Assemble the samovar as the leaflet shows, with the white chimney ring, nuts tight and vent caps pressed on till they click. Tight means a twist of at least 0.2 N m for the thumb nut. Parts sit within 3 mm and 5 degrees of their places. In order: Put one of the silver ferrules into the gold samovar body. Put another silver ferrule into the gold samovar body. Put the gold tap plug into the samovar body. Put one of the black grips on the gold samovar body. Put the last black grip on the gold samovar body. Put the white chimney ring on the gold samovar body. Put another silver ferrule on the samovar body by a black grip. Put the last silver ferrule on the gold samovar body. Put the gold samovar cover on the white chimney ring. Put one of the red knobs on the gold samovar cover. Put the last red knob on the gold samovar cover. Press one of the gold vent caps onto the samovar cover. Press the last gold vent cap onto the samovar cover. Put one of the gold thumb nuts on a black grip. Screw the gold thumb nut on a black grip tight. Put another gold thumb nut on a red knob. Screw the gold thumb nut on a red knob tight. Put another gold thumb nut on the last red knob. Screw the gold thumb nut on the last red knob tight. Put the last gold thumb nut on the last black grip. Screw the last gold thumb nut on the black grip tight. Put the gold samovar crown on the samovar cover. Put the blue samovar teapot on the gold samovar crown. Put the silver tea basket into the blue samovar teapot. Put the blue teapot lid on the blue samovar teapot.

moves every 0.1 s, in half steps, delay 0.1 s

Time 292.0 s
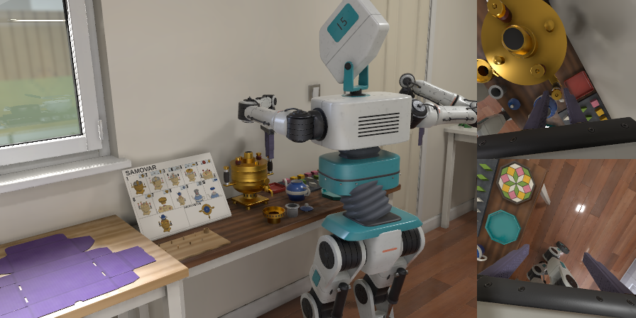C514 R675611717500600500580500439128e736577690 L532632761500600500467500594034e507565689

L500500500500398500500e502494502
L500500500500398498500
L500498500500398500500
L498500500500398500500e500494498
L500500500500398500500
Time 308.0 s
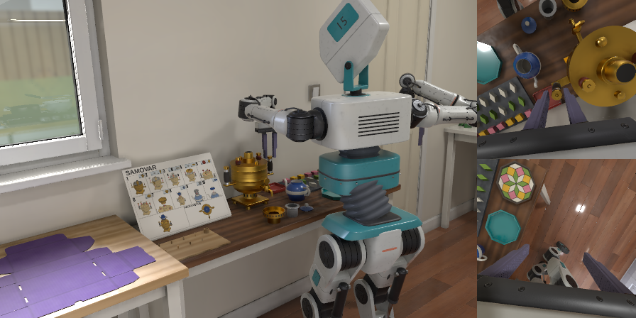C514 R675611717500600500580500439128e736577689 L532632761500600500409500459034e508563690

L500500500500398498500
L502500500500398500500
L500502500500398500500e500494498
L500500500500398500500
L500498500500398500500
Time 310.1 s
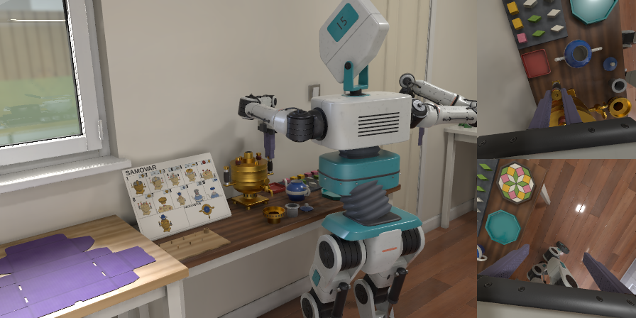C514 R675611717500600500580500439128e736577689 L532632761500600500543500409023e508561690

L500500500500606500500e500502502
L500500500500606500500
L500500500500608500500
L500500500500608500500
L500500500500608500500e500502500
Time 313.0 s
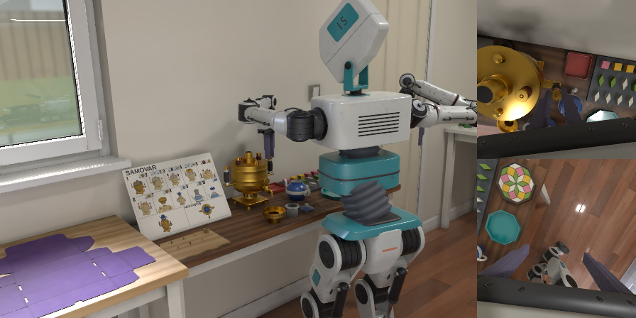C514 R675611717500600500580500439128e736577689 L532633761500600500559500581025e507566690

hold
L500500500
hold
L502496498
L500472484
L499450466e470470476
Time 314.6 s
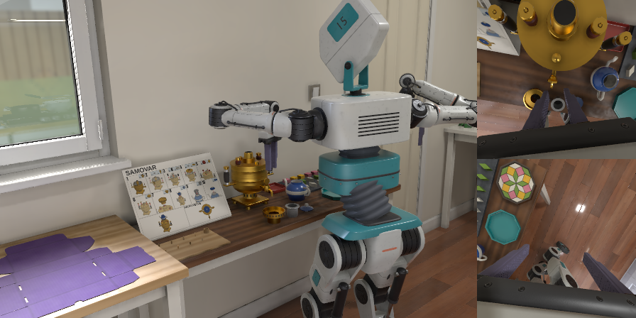C514 R675611717500600500580500439128e736577689 L530636710500600501557499582036e477566653

L498560409
L497566415498498500500
L497576428
L500580445
L499570468500498500500
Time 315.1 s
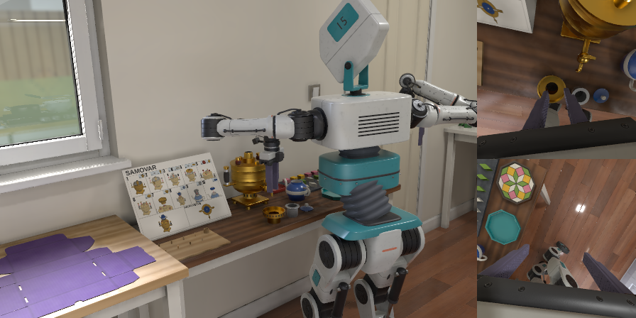C514 R675611717500600500580501439128e736577689 L529652689500600500556500583036e473573640

L500554488
L500530498
hold
hold
hold
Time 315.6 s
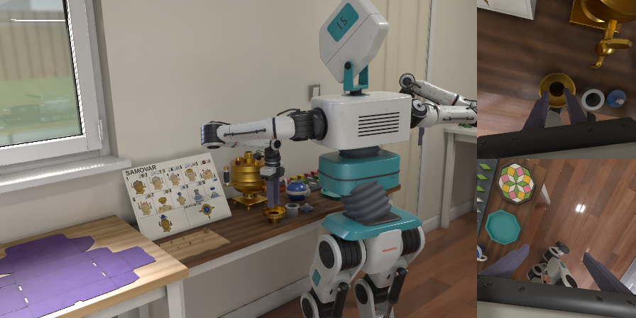C514 R675611717500600500580500439128e736577689 L529665684500600500555500584036e473578638

L500500500500500500540
L500500500500500500540
L500500500500500500540
L500500500500500500540
L500500500500500500534
hold
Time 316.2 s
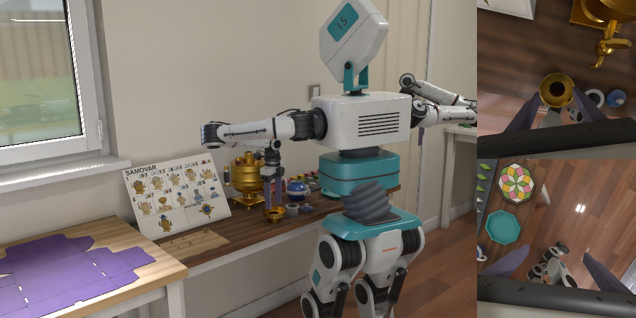C514 R675611717500600500580500439128e736577689 L529665684500600500555500584093e473578638

hold
hold
L500510500e501496506
L500532502
L500544502
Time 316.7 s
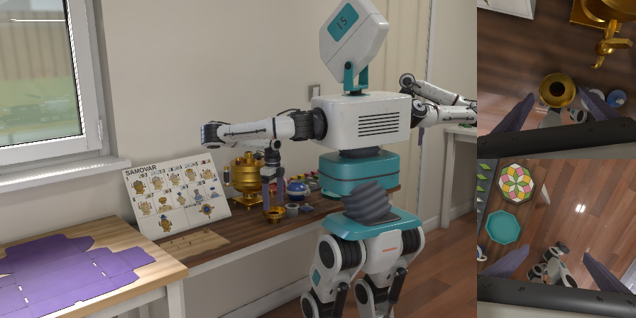C514 R675611717500600500580500439128e736577689 L529666685500600500555500584106e473578640

L502546500
L502532500
L500514500
hold
hold
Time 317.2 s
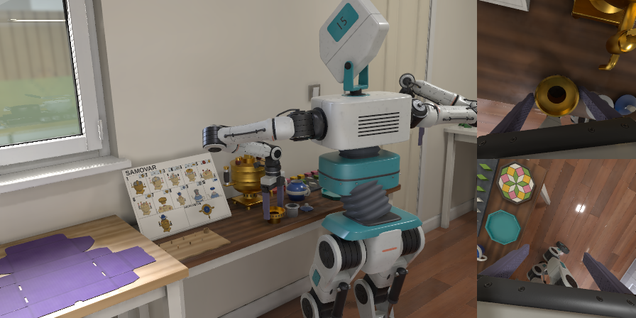C514 R675611717500600500580500439128e736577689 L530675685500600500555500584106e474581641

hold
L500500500500500500460
L500500500500500500460
L500500500500500500460
L500500500500500500460
L500500500500500500490
L500500500500500500490
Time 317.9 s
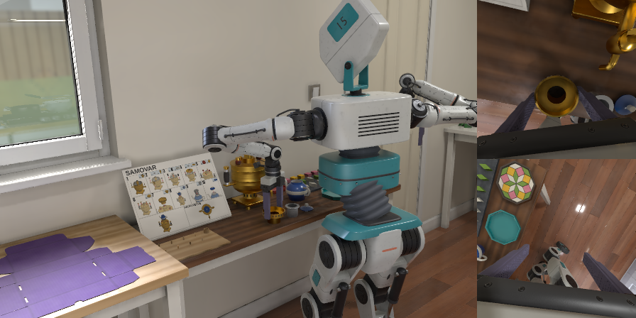C514 R675611717500600500580500439128e736577689 L530675685500600500555500584095e474581641

L500482502500500500490
L499448504
L496420511
L491406520
L488402528
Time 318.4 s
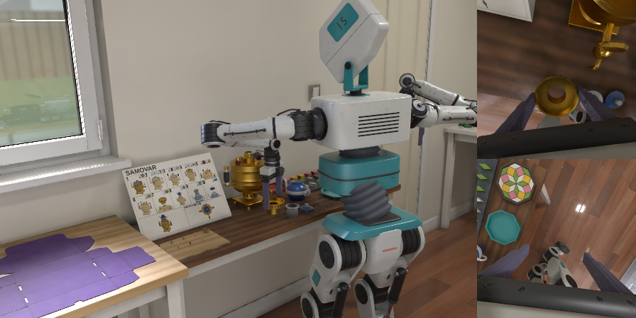C514 R675611717500600500580500439128e736577689 L529659687500600501555500584095e473575639

L487402534
L482404541e504456512
L481406545
L480410552
L478416556
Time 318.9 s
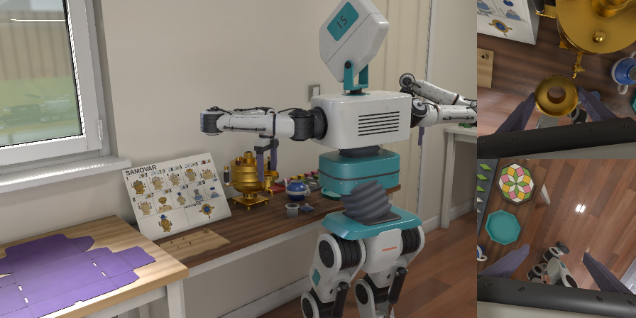C514 R675611717500600500580500439128e736577689 L524635697500600500555500584095e473566641

L475420562
L472426569
L469432576e518470542
L466440580e523470547
L464448584e528474554
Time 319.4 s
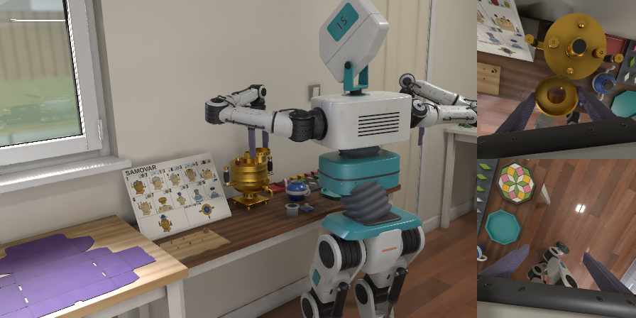C514 R675611717500600500580500439128e736577689 L516613718501600499555500583095e479557654

L463454589e533478560
L463466589e535484557
L464482584e539486559
L471502565
L485524533
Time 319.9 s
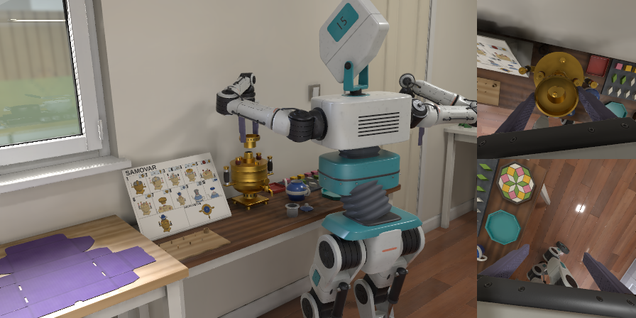C514 R675611717500600500580500439128e736577689 L507605741501600499555500583095e488553670

L495528509
L498516500
hold
hold
L500506500
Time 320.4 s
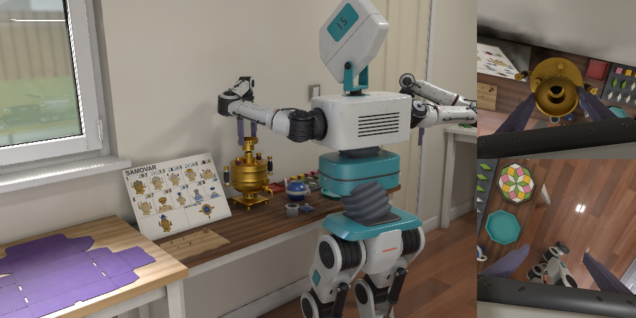C514 R675611717500600500580500439128e736577689 L506609742500600500555500584095e488554670

L500514500
L500520500
L500522500
L500528498
L500530500
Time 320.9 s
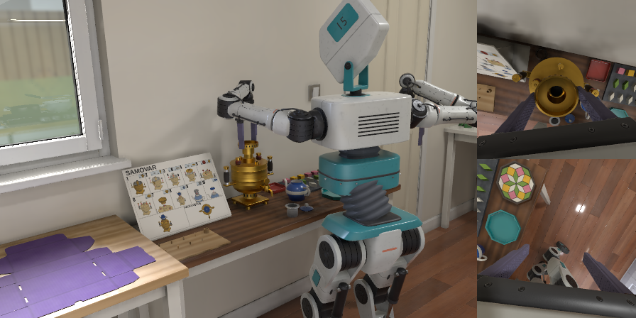C514 R675611717500600500580500439128e736577689 L506615742500600500555500584095e487557669

L500522500
L500512500
hold
hold
L500502500500500500526
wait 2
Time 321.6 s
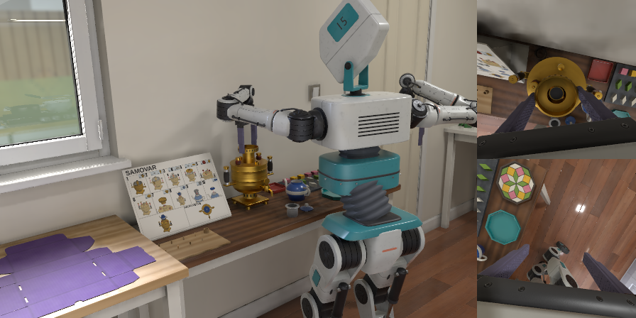C514 R675611717500600500580500439128e736577689 L506618742500600500555500584095e487559669

hold
hold
hold
L504494499
L517474495500502500500
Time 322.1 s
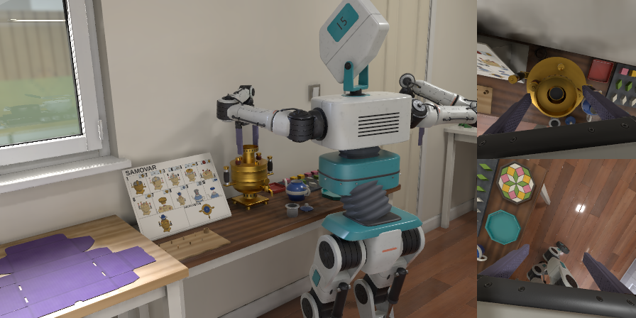C514 R675611717500600500580500439128e736577689 L506618742500600500555500584121e487559669

L537454488500506500500
L566464480500510500500e507478503
L591490476500512500500e509486509
L602514480498514500500e517498522
L602530491498516498500e525510535
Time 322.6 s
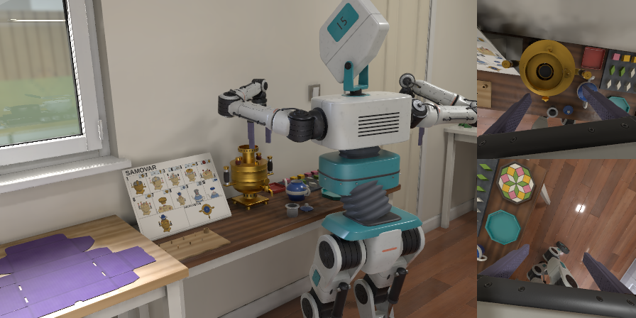C514 R675611717500600500580500439128e736577689 L526613737499600500563500578121e490555672

L594548506500516498500e530516540
L584560520500514498500
L577568529500512500500
L570572538500512500500
L565576541500510498500
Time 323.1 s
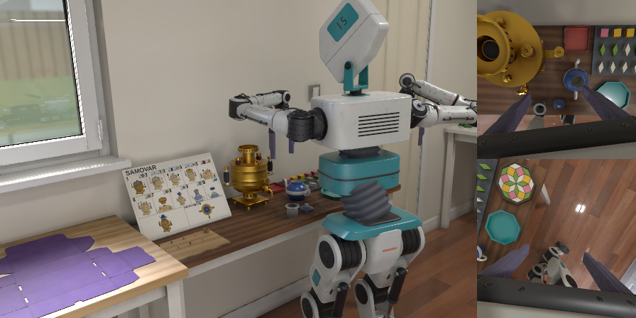C514 R675611717500600500580500439128e736577689 L547628741499600500572501570121e498560682

L561578539502510498500
L554580536502512500500e554538536
L546582534502514500500e551536529
L528570522
L511552508
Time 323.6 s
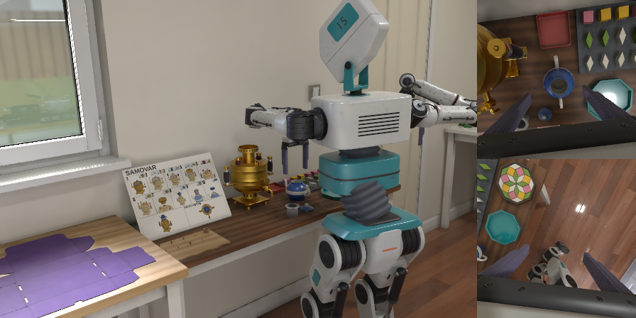C514 R675611717500600500580500439128e736577689 L563651751500600499579501561121e516573694

L501528504
hold
hold
hold
L500520500500504500500
L500542500500506500500
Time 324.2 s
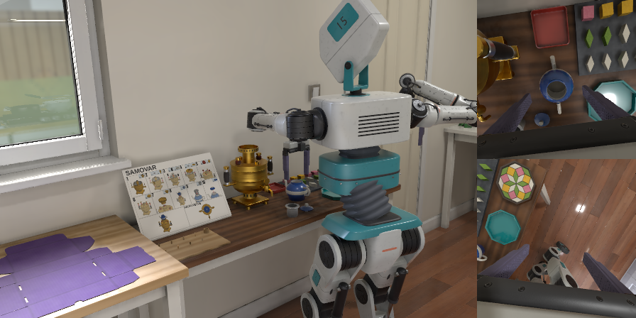C514 R675611717500600500580500439128e736577689 L563655752500600500579500561121e516576694

L500550500
L500548500
L500546500
L500544500
L500544500
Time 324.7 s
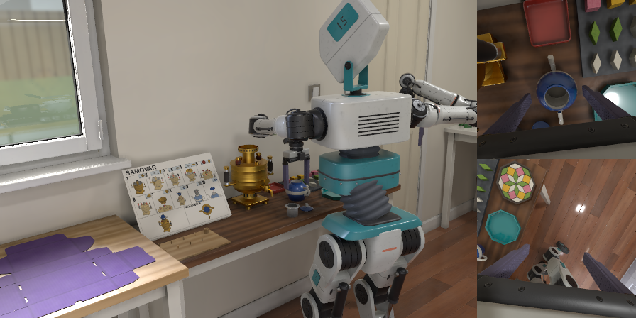C514 R675611717500600500580500439128e736577689 L563668752500600499581500559121e518584694

L500540500
L500524500e504508499
Le500498500
hold
hold
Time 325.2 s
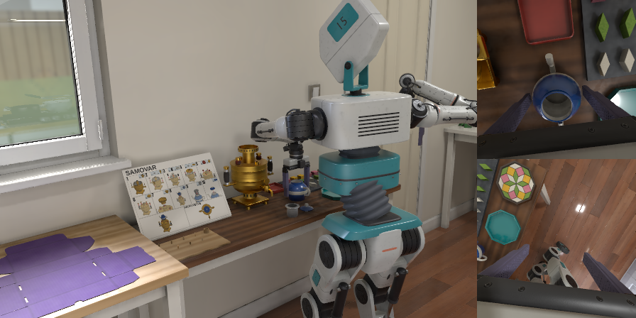C514 R675611717500600500580500439128e736577689 L563675752500600500581500559121e520586694

L500500500500500500460
L500500500500500500460
L500500500500500500460
hold
L500500500500500500460
L500500500500500500490
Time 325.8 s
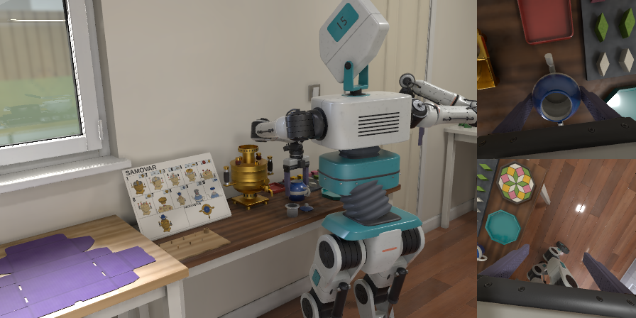C514 R675611717500600500580500439128e736577689 L563675752500600500581500559103e520586694

L500494500500498500490
L500466500500492500490
L500430502502482500500
L500404500500474500500e482446501
L500394500500468500500e486440502
L500390500500468500500e490442502
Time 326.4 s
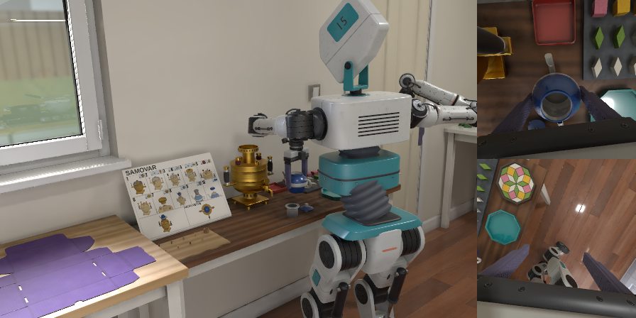C514 R675611717500600500580500439128e736577689 L563662752500600500572500569103e517579694

L498392500498468500500e492448499
L496392499498470500500e495444497
L494392499500470500500
L490394498500468500500
L481396497500466500500
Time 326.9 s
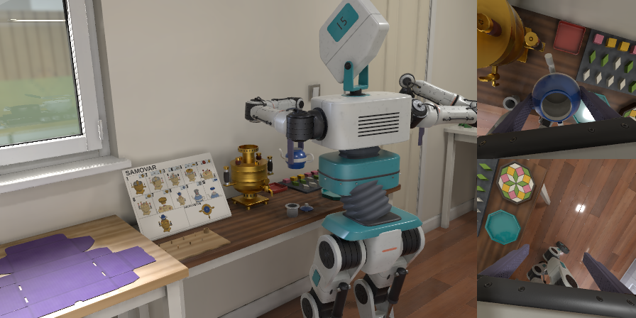C514 R675611717500600500580500439128e736577689 L562629752500600500545500589103e514561693

L475402496500466500500
L469412495498464500500e494452487
L463424494498464500500e489456483
L456434492500464500500e483466480
L450448491500464500500e476476475
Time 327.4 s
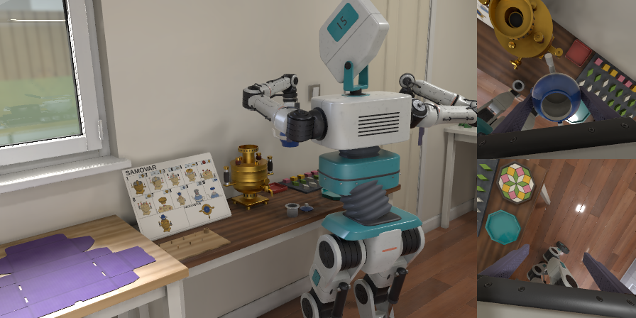C514 R675611717500600500580500439128e736577689 L554607750500600500516500599103e512551690

L444458490500464500500e474482478
L437470487500464500500e470486476
L427482487500464500500e466492473
L413488485500468500500e458498466
L400492483500470500500e456498462
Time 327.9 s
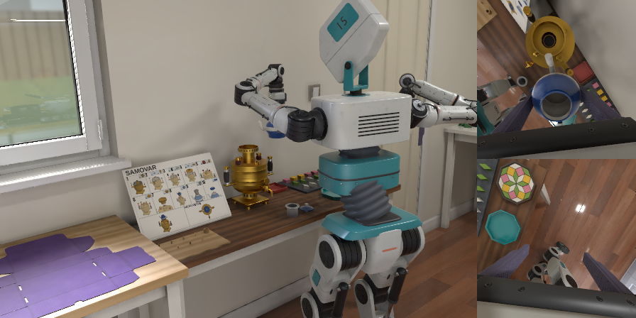C514 R675611717500600500580500439128e736577689 L535596747501600500477500597103e501547680

L396498479500470502500
L400502481500470502500
L417512484498468500500
L437522487498466500500
L465530493500474502500
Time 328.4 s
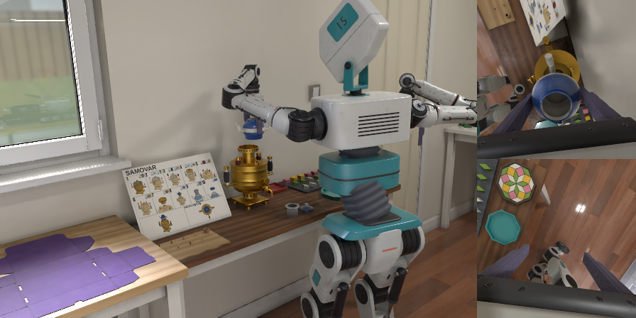C514 R674611717500600500580500439128e736577689 L509598742501600500449501586103e491549671

L488528498500484502500
L498516500
L500504500500498500500
hold
hold
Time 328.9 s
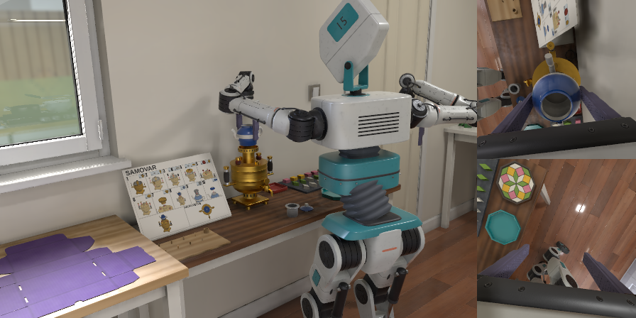C514 R675611717500600500580500439128e736577689 L506603742500600500440500580103e489551670

L502506500
L502514500
L500518500
L500518500
L500518500e497502496
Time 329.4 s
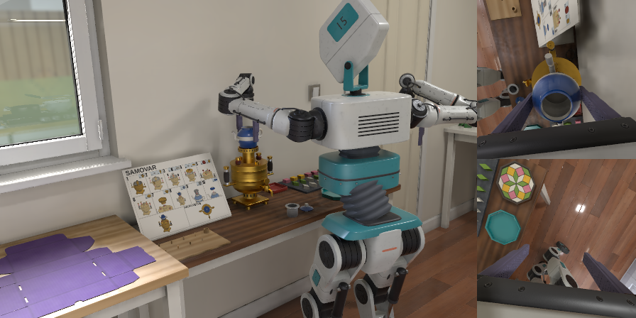C514 R675611717500600500580500439128e736577689 L506607742500600500440500580103e489553670

L500516500
L500508500
hold
hold
hold
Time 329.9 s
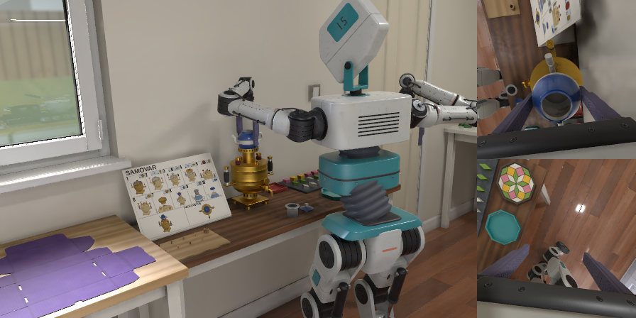C514 R675611717500600500580500439128e736577689 L506610742500600500440500580103e488554670

hold
L500500500500500500518
hold
hold
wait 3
L502484498
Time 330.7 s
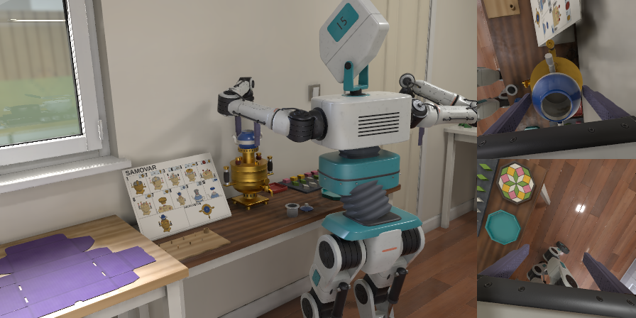C514 R675611717500600500580500439128e736577689 L506610742500600500440500580121e488554670

L504452497
L512426488
L526418474
L544432457e499464482
L558456443e492470473
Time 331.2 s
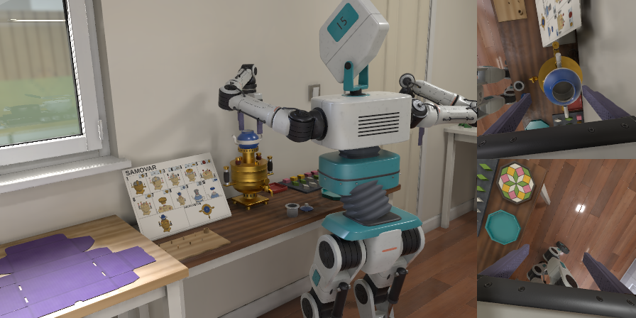C514 R675611717500600500580500439128e736577689 L510594738500600501440500580121e489548669

L567480433e489470465
L572504430e489478467
L570524431e486496472
L567544435e487508484
L562558442
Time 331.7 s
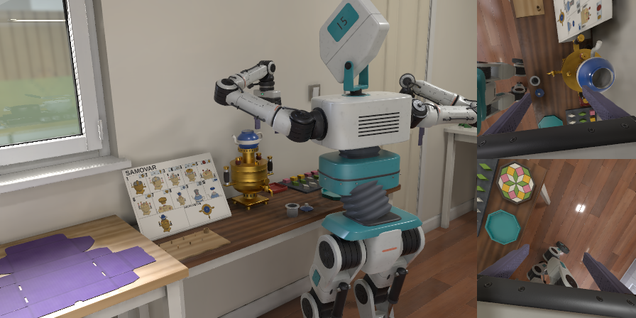C514 R675611717500600500580500439128e736577689 L531595718499600501440499580121e486542660

L555572449
L546582457
L539588462
L535592466
L532594469
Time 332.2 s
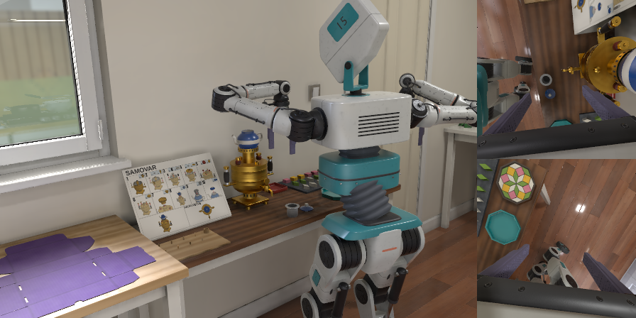C514 R675611717500600500580500439128e736577689 L543617706499600500440499580121e483550661

L526594474
L523596478
L521598481
L520598483
L514598486
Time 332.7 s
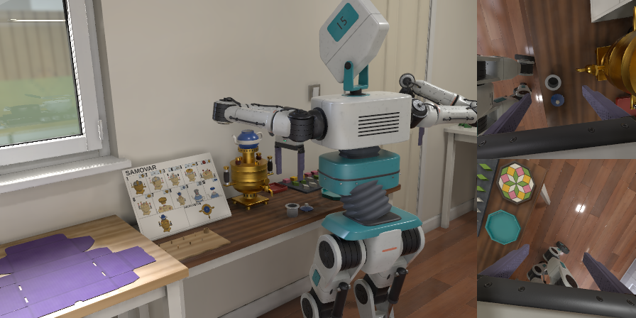C514 R675611717500600500580500439128e736577689 L550644700500600500440500580121e484564666

L509596491e506546515
L505584495
L502564498
L500538498
L500516500
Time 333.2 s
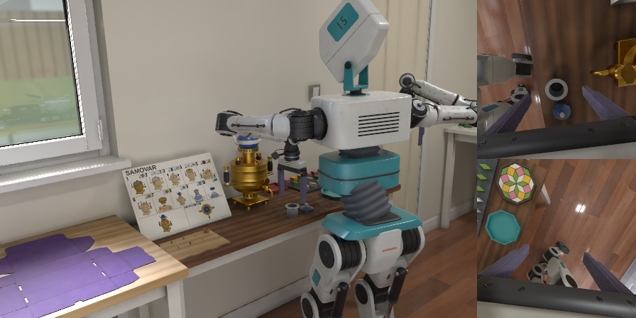C514 R675611717500600500580500439128e736577689 L551665698500600500440500580121e486574669

hold
hold
hold
L500514500500502500460
L500528500500502500460
L500530500500500500460
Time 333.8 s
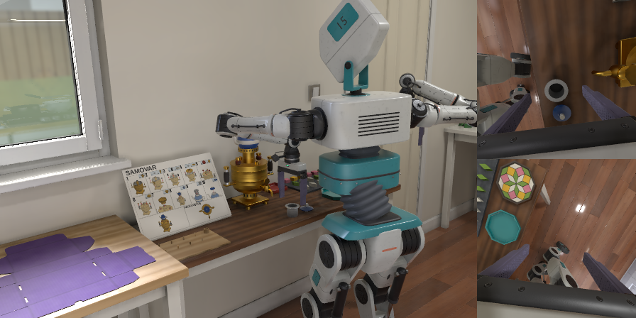C514 R675611717500600500580500439128e736577689 L551666698500600500440500580121e486575669

L500526500
L500516498500500500460
L500504500500500500476
hold
hold
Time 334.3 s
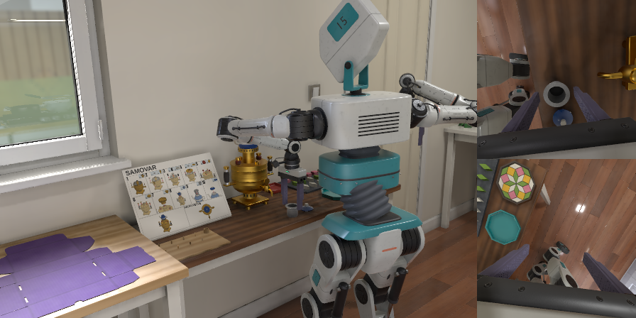C514 R675611717500600500580500439128e736577689 L551672698500600500440500580081e487578669

L500500500
hold
hold
L500500500500500500460
L500500500500500500460
L500500500500500500490
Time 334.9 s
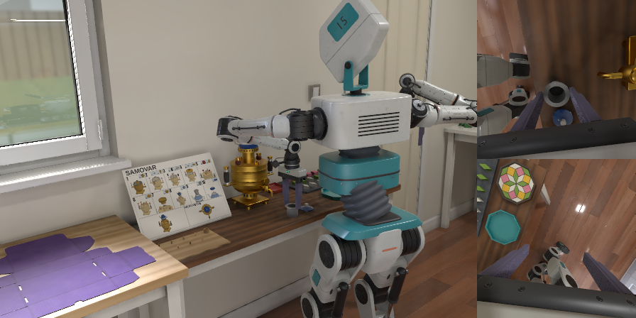C514 R675611717500600500580500439128e736577689 L551672698500600500440500580061e487578669

L500500500500500500490
L498482500500500500490
L496450503
L493424509e489450492
L486410514
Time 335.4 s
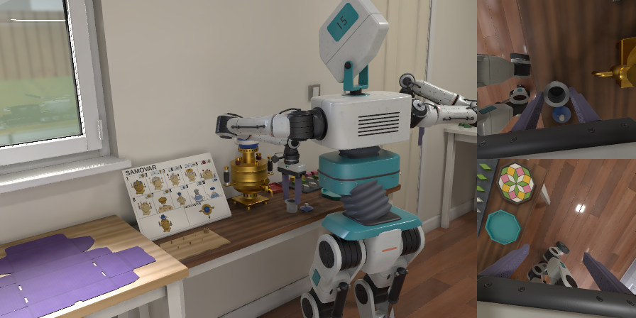C514 R675611717500600500580500439128e736577689 L550662699500600501440500580061e485572668

L479404521
L473406524
L468408529
L467410533
L467410533e498456484
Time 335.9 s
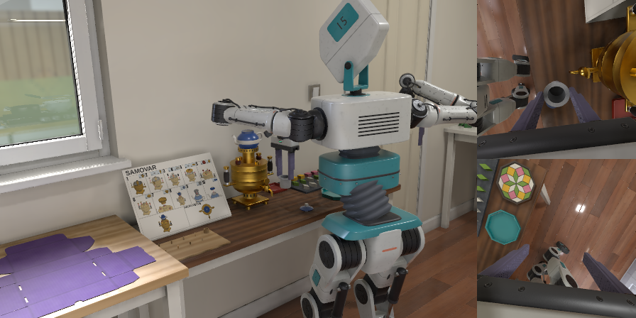C514 R675611717500600500580500439128e736577689 L543636706500600500440500580061e482560662

L465410534
L465410534
L465412534
L465412536
L465412536e512464502
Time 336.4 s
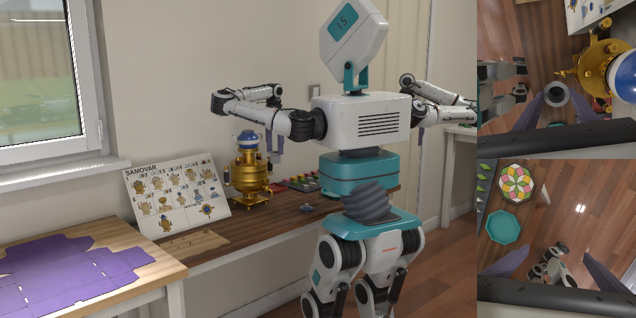C514 R675611717500600500580500439128e736577689 L534613715500600500440500580061e482552660

L463412536e515462504
L459414539e517466507
L458418541
L456420543
L451426548e531458516
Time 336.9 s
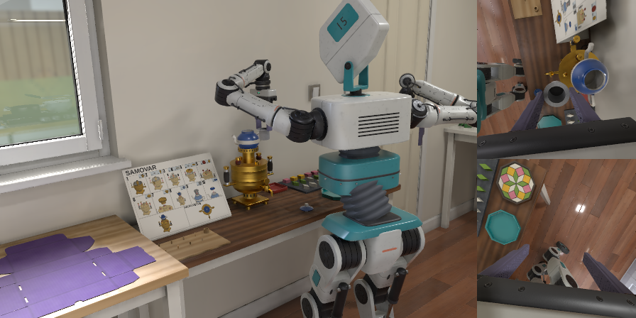C514 R675611717500600500580500439128e736577689 L523589726501600500440501580061e487543662

L445436553e538454521
L442456555e540464526
L440484558e537482531
L452508546
L477528524
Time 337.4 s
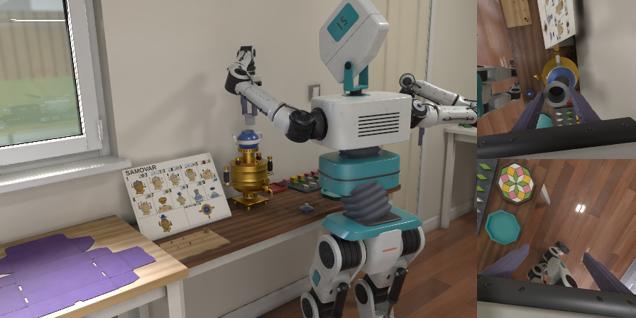C514 R675611717500600500580500439128e736577689 L508577740501600499440501580061e497534669

L493530507
hold
L500504500
hold
hold
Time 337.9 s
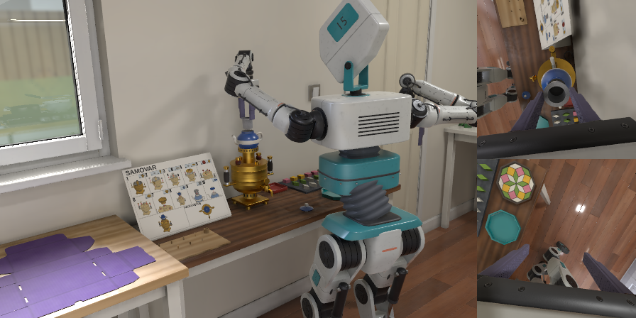C514 R675611717500600500580500439128e736577689 L506581742500600500440500580061e497536671

hold
L500508500
L500516500
L498520498
L500522500
L500530500
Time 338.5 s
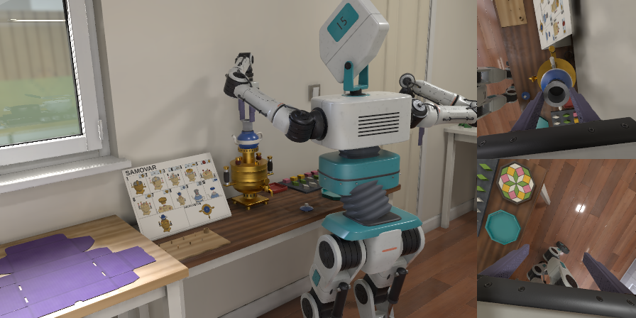C514 R675611717500600500580500439128e736577689 L506585742500600500440500580061e495538670

L500536500
L500538500
L500536500
L500524500
L500512500e497500494
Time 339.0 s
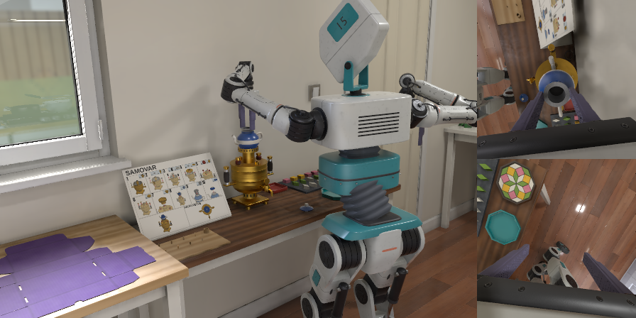C514 R675611717500600500580500439128e736577689 L506594742500600500440500580061e492542669

L500504500e502492498
Le500498498
hold
hold
L500500500500500500511
